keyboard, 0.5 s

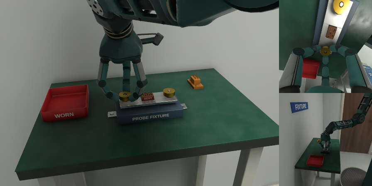R -45 267 486, 0 100 0, -10 0 -99, 29, tips 0 -23 152, 19 11 152, -20 11 151. Base. Camera 326, -2 48 88, 100 4 0

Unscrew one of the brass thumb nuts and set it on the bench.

> r1 e58 z4 thumb 0 2 1 index 1 0 1 middle 1 -1 2
